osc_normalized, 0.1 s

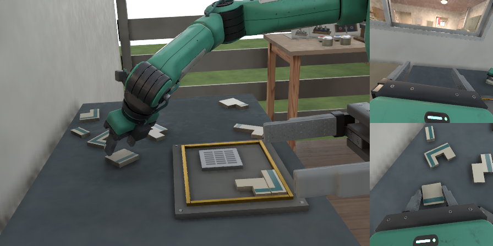R 733 -36 39, 43 -40 -81, -68 -74 0, 55. L 460 475 256, 100 4 -7, 4 -100 -7, 110. Base. Camera 539 797 414, 4 -93 -36, -100 -3 -5

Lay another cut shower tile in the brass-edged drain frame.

[0.000, 0.000, -0.006, 0.000, 0.000, 0.000, -0.36, 0.000, 0.000, 0.000, 0.000, 0.000, 0.000, -1.00, 0.000, 0.000, 0.000]
